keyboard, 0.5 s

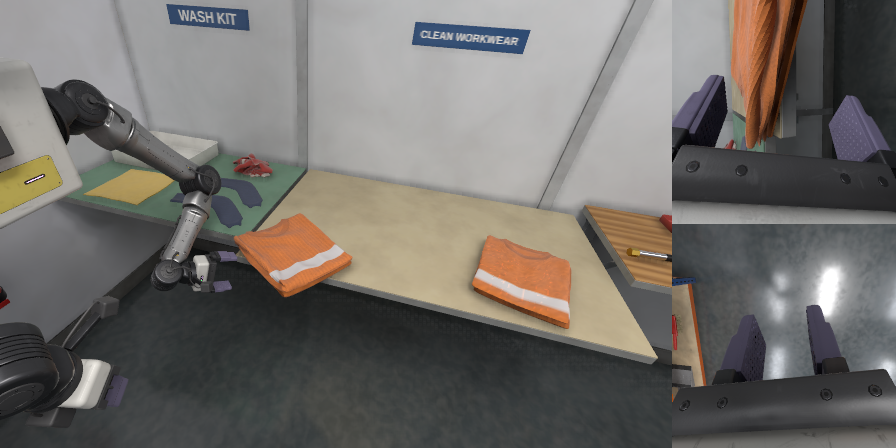R -328 497 258, 1 93 37, 100 0 -2, 40. L -297 708 747, 81 32 49, -23 94 -24, 94. Base. Camera 1555, 3 57 82, 100 -5 0

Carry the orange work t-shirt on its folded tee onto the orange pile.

L> d18 f14 w5 i8 q4 l7
